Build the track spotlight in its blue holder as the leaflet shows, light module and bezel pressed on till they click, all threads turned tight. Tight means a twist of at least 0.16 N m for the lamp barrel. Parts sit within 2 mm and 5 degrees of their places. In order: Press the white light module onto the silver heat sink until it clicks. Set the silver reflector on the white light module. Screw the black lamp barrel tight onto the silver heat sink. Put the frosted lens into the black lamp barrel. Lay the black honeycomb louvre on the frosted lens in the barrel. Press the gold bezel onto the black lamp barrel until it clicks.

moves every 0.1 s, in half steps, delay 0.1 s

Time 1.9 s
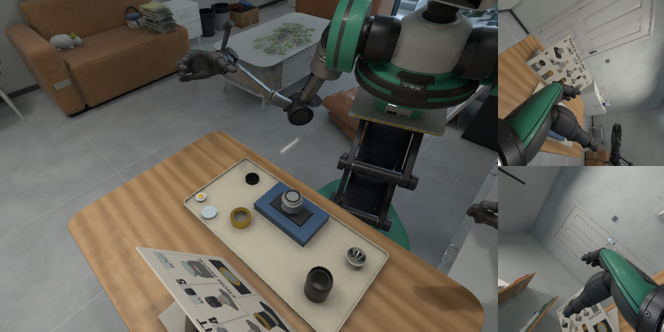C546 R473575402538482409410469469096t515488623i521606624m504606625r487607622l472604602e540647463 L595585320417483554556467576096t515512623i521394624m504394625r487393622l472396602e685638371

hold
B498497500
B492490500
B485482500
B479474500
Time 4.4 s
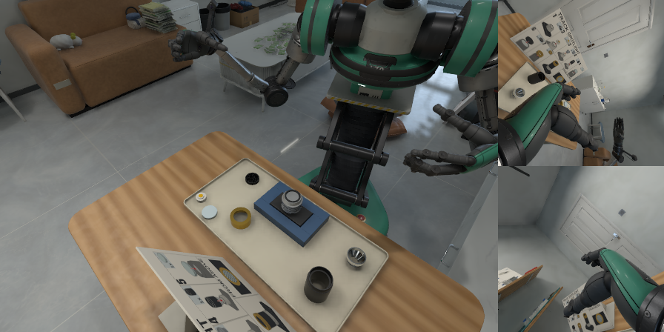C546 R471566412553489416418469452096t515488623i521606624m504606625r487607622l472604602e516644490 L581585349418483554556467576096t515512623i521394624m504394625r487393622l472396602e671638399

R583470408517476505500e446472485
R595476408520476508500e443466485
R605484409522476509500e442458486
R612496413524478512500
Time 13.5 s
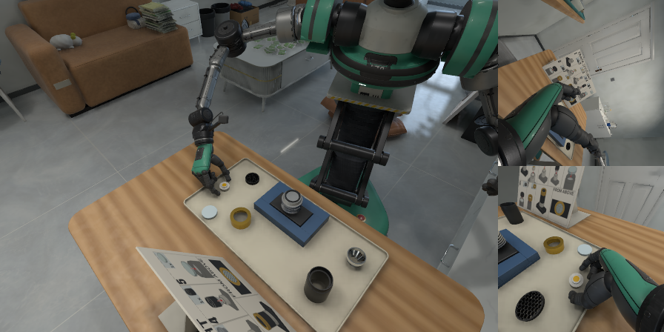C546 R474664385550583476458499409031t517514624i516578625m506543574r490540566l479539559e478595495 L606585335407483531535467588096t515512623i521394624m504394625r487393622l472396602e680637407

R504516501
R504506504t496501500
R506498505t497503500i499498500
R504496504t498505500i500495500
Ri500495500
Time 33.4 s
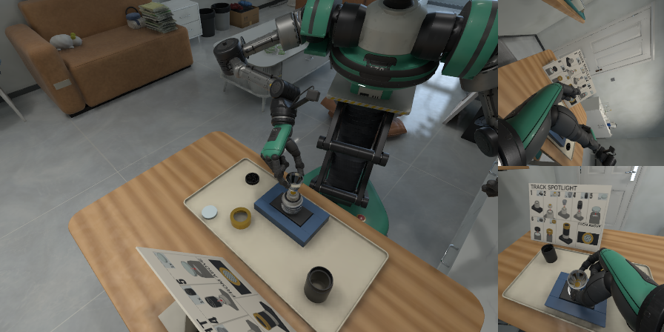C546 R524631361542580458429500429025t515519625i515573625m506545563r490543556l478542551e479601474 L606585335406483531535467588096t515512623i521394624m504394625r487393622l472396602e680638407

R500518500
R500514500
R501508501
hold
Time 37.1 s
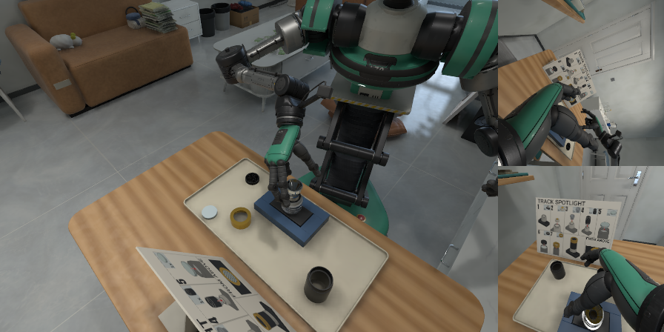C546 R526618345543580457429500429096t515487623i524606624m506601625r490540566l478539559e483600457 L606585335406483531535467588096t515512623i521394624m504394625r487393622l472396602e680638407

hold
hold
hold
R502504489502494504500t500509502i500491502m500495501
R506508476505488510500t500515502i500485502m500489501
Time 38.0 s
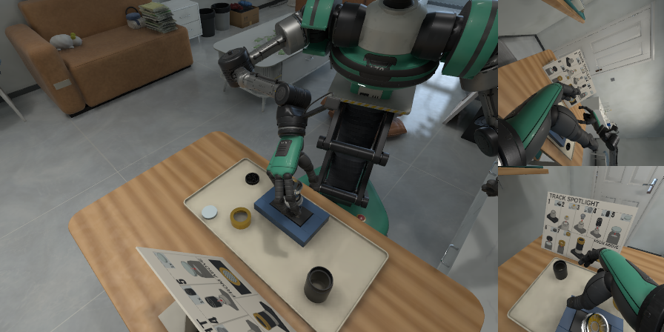C546 R528622336539587468442496419075t515502625i524592626m507592625r490540566l478539559e487599447 L605585335406483531535467588096t515512623i521394624m504394625r487393622l472396602e680638407

R514514447505472521500t500508500i499496500m500499500r500500499l501500499
R514518447508472521500t500499500i500501500r501500500l501500500
R513520449508472521500t500503500i500498500m500496500r500500499l500500499
R513522451506472520500t500498500i500500499m500498500r500500501l500500501
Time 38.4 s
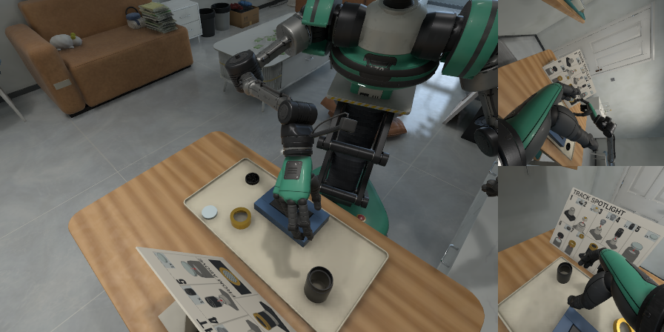C546 R531626325530594481462494408070t515505625i524590626m506591625r490540566l479539559e495596435 L605585335406483531535467588096t515512623i521394624m504394625r487393622l472396602e680638407

R513524454505472521500
R513528457506472522500i500501500
R512532461506472522500
R512536464508472521500
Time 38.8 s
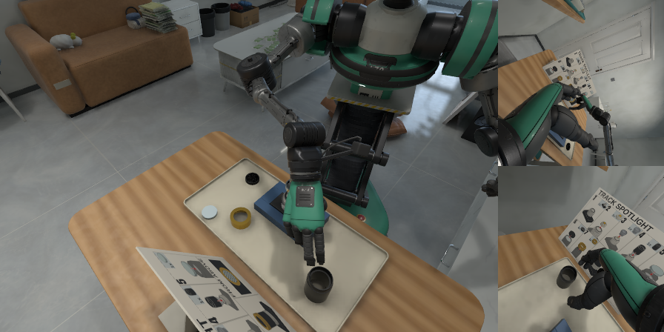C546 R533631316518598492483495402070t515505625i524589625m506589625r490540566l479539560e505594425 L605585335406483531535467588096t515512623i521394624m504394625r487393622l472396602e680638407

R510540466506472520500
R510540469506474520500
R508534477503480517500
R507524487503486511500
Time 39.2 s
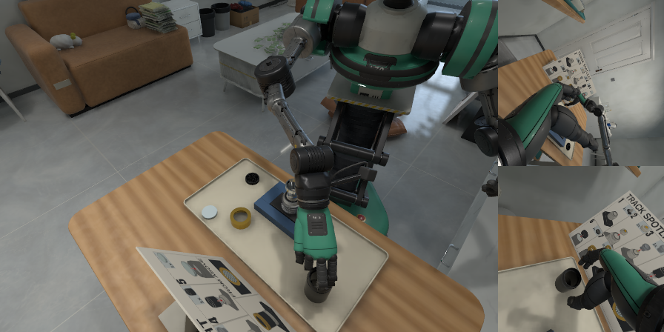C546 R535640309504600499504499400070t515504625i524589625m506589625r490540567l479539560e518593417 L606585335406483531535467588096t515512623i521394624m504394625r487393622l472396602e680638407

R501514496500492506500
hold
hold
hold
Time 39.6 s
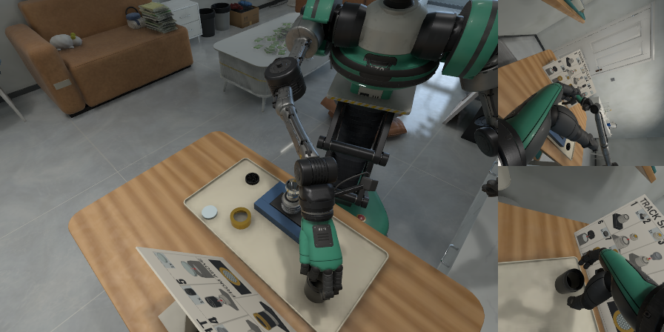C546 R535642308500600500509500400070t515504625i524589625m506589625r490540567l479539560e520593416 L606585335406483531535467588096t515512623i521394624m504394625r487393622l472396602e680638407

R497512492
R494524486
R497530489
R498530496
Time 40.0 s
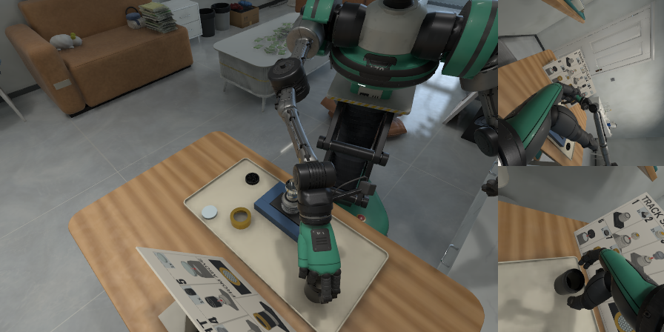C546 R534646306500600500509500400070t515504625i524589625m506589625r490540567l479539560e525593414 L606585335406483531535467588096t515512623i521394624m504394625r487393622l472396602e680638407

R500530500
R497528500
R500516500
hold
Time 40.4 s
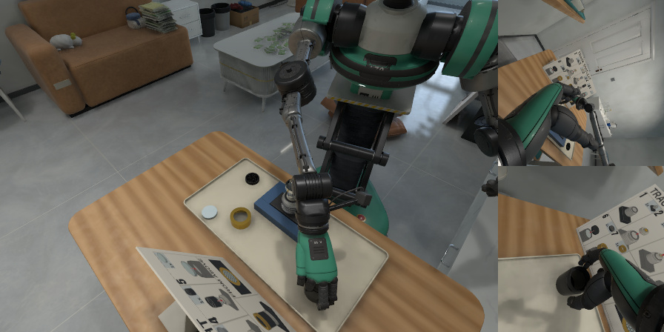C546 R534652306500600500509500400070t515504625i524589625m506589625r490540567l479539560e527595414 L605585335406483531535467588096t515512623i521394624m504394625r487393622l472396602e680638407

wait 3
Rt500501500i500497500m500497500
Rt500504500i500495500m500495500
Ri500495500m500495500
Rt500504500i500495500m500495500
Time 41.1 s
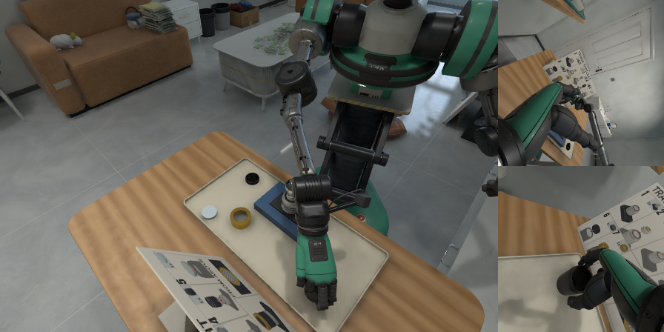C546 R534652306500600500509500400064t515506625i524586625m506586625r490540567l479539560e527595414 L606585335407483531535467588096t515512623i521394624m504394625r487393622l472396602e680638407

Rt500503500i500495500m500495500
Rt500503500i500495500m500495500
Rt500504500i500495500m500495500
Rt500504500i500495500m500495500
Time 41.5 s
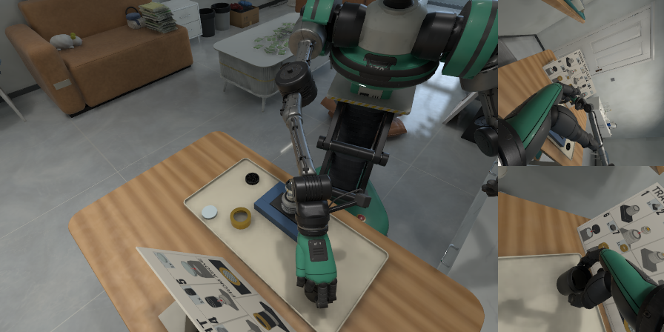C546 R534652306500600500509499400055t515510625i524580625m506580625r490540567l479539560e527595414 L606585335407483531535467588096t515512623i521394624m504394625r487393622l472396602e680638407

Rt500504500i500499500m500495500
Rt500499500m500498500
Rt501506499i500497499m500498499r500500499l500500499
Rt501513498i499493499m500495498r500500497l501500497
Rt501519498i499491499m500492498
Rr500500497l501501497
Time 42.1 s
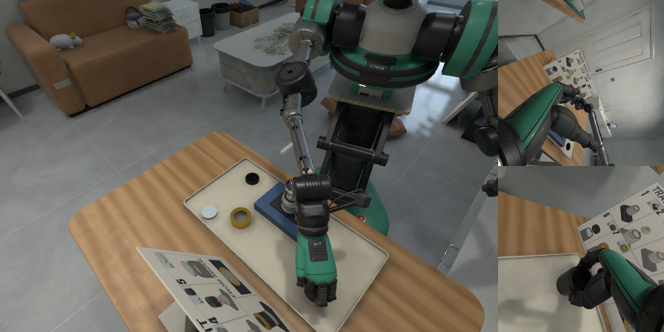C546 R534652306500600500509500400050t515512624i524578625m506576625r490540565l479539558e527595414 L606585335407483531535467588096t515512623i521394624m504394625r487393622l472396602e680638407

Rt501518498i499490499m500491498r500500497l501501497
Rr500500497
Rr500500497l500500498
R500498500r500500497l500500498e500490497
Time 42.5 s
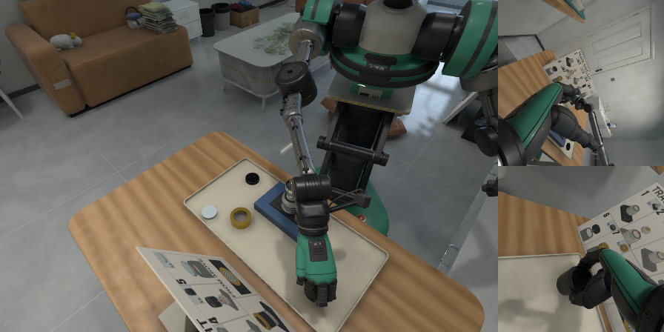C546 R534652306500600500509499400049t515513624i524578625m506576625r490540561l479540555e527595414 L606585335406483531535467588096t515512623i521394624m504394625r487393622l472396602e680638407

R500484500500494500500e497482497
R500470503500486500500r500501497l500501498e490484499
R498460511500480500500
R494456524500476500500
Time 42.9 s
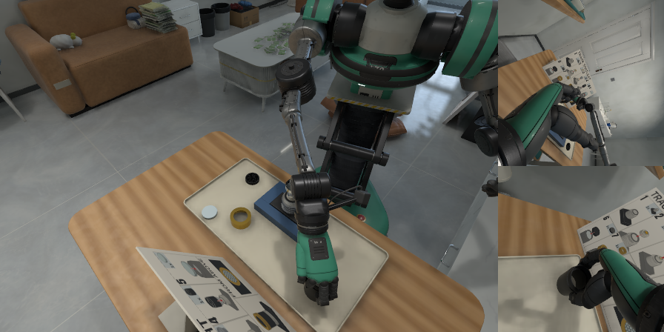C546 R534648306500600500515500401049t515513624i524578625m506576625r490541558l479540552e524592414 L606585335407483531535467588096t515512623i521394624m504394625r487393622l472396602e680638407

R487450540500470500500
R483448553500466500500r499501499l500501499
R482448560501464499500
R484448561501464499500
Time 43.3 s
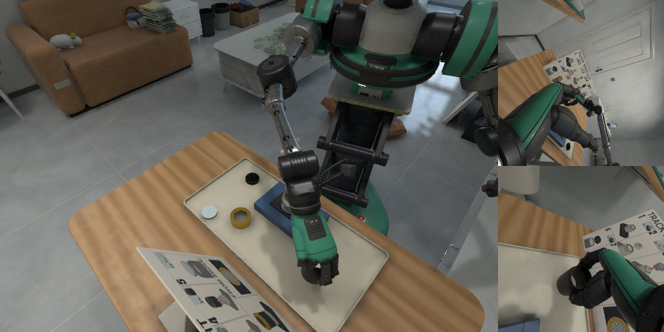C546 R531638315499600499537500407049t515513624i524578625m506576625r490541557l478541551e509592422 L605585335407483531535467588096t515512623i521394624m504394625r487393622l472396602e680638407

R484450561501464499500r500502499
R484450561501464499500
R482450560501464499500e460486531
R483450559501464499500
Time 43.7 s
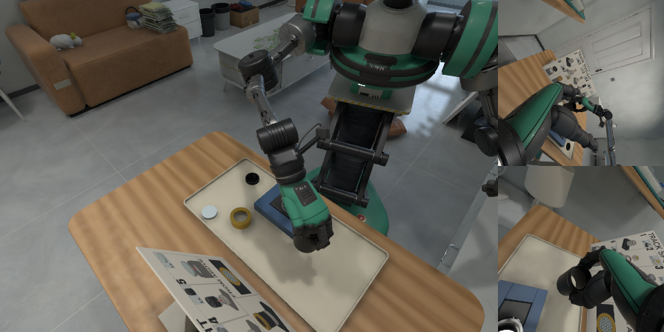C546 R528628328499600500560500420049t515513624i524578625m506576625r490543556l478542551e499591430 L606585335407483531535467588096t515512623i521394624m504394625r487393622l472396602e680638407

R483450559501464499500
R485452557501466499500
R487462546501472499500
R493474531501480499500
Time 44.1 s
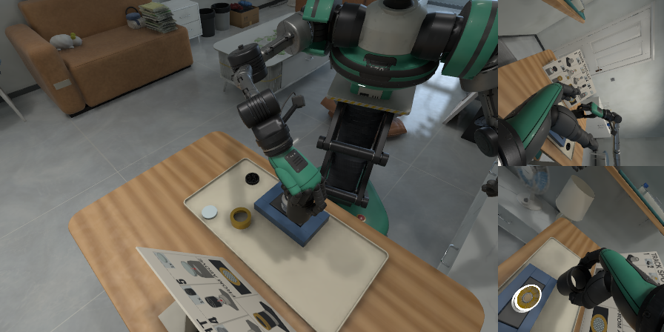C546 R524618340500600500578500437049t515513624i524578625m506576625r490543556l478542551e493589435 L606585335407483531535467588096t515512623i521394624m504394625r487393622l472396602e681638407

R496486516
hold
R500498500500500500500
hold
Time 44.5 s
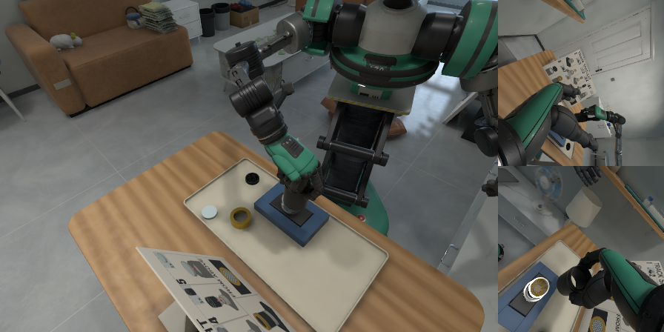C546 R523616343500600500582500442049t515513624i524578625m506576625r490543556l478542551e493588435 L606585335406483531535467588096t515512623i521394624m504394625r487393622l472396602e681638407

R500498506
R502498524
R503498544
R505498559
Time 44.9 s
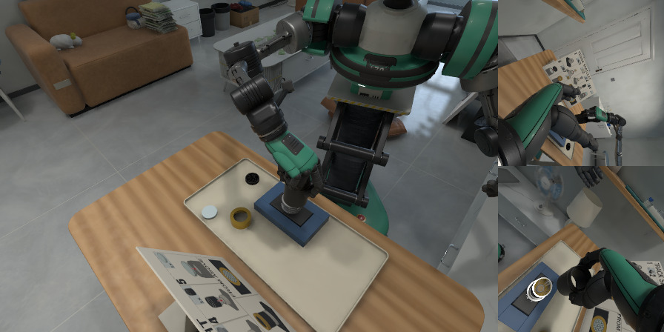C546 R524616348500600500582500442049t515513624i524578625m506576625r490543556l478542551e490590439 L606586334407483531535467588096t515512623i521394624m504394625r487393622l472396602e681638407

R505498565e466504553
R503506552
R502512532
R502520516
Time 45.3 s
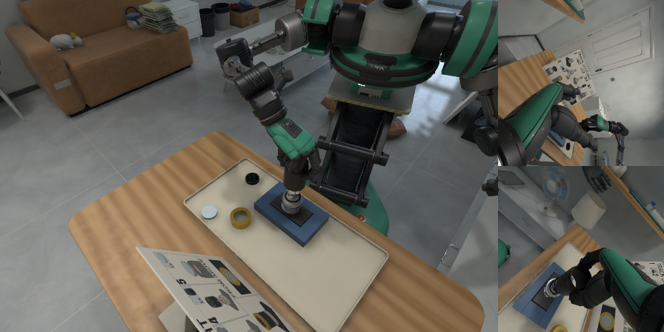C546 R524617359500600499582500442049t515513624i524578625m506576625r490543556l478542551e484591449 L606585335407483531535467588096t515512623i521394624m504394625r487393622l472396602e680638407

R502522504
R500524500
R500524500
R500532500
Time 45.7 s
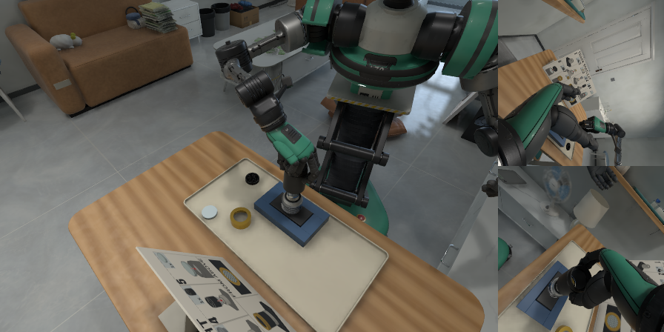C546 R524623359500600500582500442049t515513624i524578625m506576625r490543556l478542551e484593450 L606585335406483531535467588096t515512623i521394624m504394625r487393622l472396602e680638407

R499538501
R499536501
R500528500
R500522500
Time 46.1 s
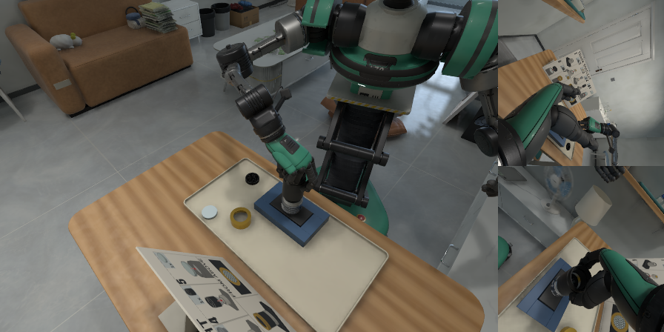C546 R524630359500600500582500442049t515513624i524578625m506576625r490543556l478542551e484596451 L605585335406483531535467588096t515512623i521394624m504394625r487393622l472396602e680638407

R500516500
R501508501
hold
hold
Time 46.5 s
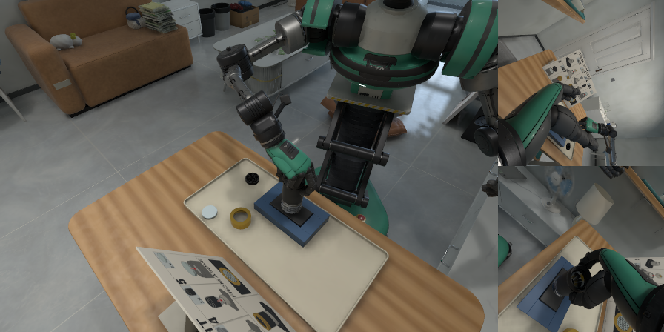C546 R524633359500600500582500442049t515513624i524578625m506576625r490543556l478542551e484597452 L606585335406483531535467588096t515512623i521394624m504394625r487393622l472396602e680638407

hold
R499500501501538501500
R497502500501578501500e479488540
R499502501500594500500
R500502503500594500500
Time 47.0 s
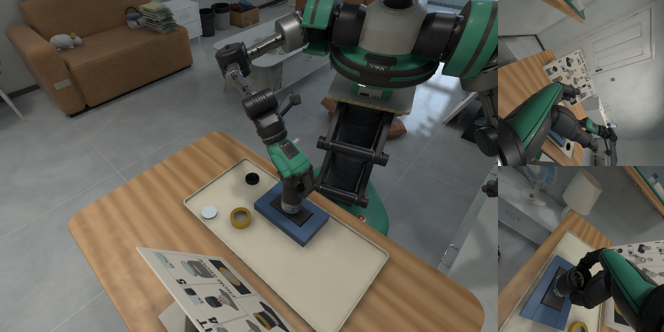C546 R524633359500600500556500417049t514513624i524578625m506576625r490543556l478542551e481596458 L606586334407483531535467588096t515512623i521394624m504394625r487393622l472396602e680638407

R500502503501594501500
R499502501501594501500
R499502501500594503500
R501502501500596503500
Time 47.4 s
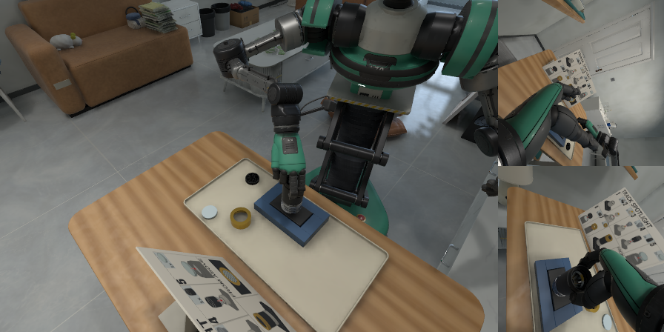C546 R523633359501600500490500400049t514513624i524577625m506576625r490543556l478542551e482596456 L606585335407483531535467588096t515512623i521394624m504394625r487393622l472396602e680638407

R501502501501596501500e531508441
R501502501501594501500
R501504501501594501500
R501504501501588501500t504518498e549510433
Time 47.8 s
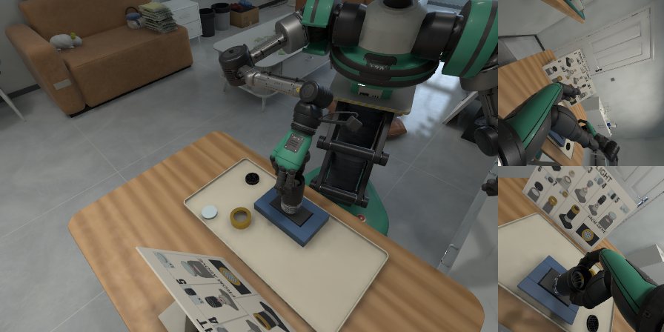C546 R523633360500600499429500430049t513513624i524577625m506576625r490543556l478542551e490599443 L606585335406483531535467588096t515512623i521394624m504394625r487393622l472396602e680637407

R501502501501556501500
R503502500501522501500
hold
hold
